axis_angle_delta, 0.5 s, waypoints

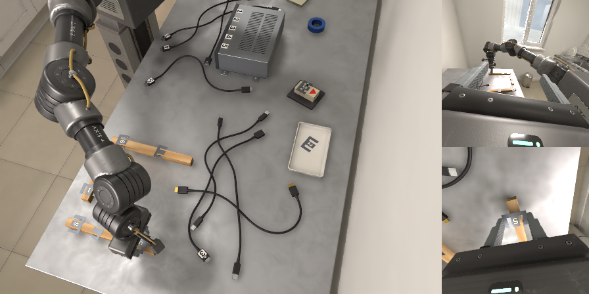R 514 -675 48, -4 -1 -100, 22 -97 0, 47. L 315 -79 455, -2 -100 -7, -100 2 -6, 110. Base. Camera 866 -756 940, -31 40 -86, 84 54 -6

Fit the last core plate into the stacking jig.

right position: 0.0 0.0 1.4; rotation: -0.16 0.01 0.99 0.1; gripper: 4.0
left position: 0.0 0.0 0.0
